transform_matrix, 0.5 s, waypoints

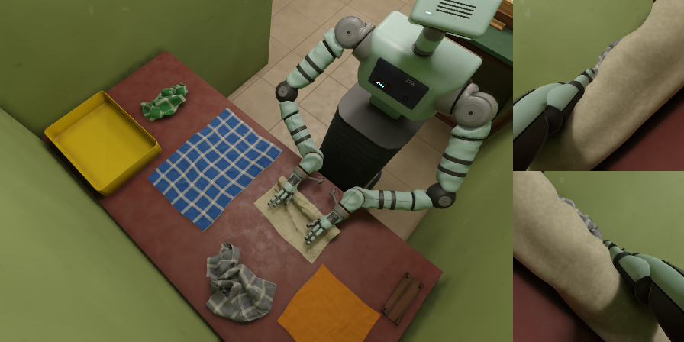R 550 -72 -5, 46 -3 -89, 89 -7 46, 25, tips 47 87 63, 23 120 82, 3 129 85. L 565 117 -5, 46 -4 -88, -88 7 -47, 24, tips 48 -87 62, 22 -118 84, 3 -129 85. Base. Camera 927 111 1178, -30 -27 -91, -68 73 1
right matrix: 0.078 0.885 0.458 0.550 0.997 -0.069 -0.035 -0.072 0.001 0.460 -0.888 -0.005; gripper: 0.025; thumb: 0.047 0.087 0.063; index: 0.023 0.120 0.082; middle: 0.003 0.129 0.085
left matrix: -0.077 -0.882 0.465 0.565 -0.997 0.066 -0.039 0.117 0.004 -0.466 -0.885 -0.005; gripper: 0.024; thumb: 0.048 -0.087 0.062; index: 0.022 -0.118 0.084; middle: 0.003 -0.129 0.085
base: 0.000 0.000 0.000

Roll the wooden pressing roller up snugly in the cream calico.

right matrix: 0.077 0.884 0.462 0.550 0.997 -0.067 -0.037 -0.072 -0.002 0.463 -0.886 -0.007; gripper: 0.026; thumb: 0.047 0.087 0.062; middle: 0.003 0.129 0.086
left matrix: -0.077 -0.881 0.468 0.565 -0.997 0.067 -0.037 0.117 0.001 -0.469 -0.883 -0.006; thumb: 0.047 -0.087 0.063; index: 0.022 -0.121 0.081
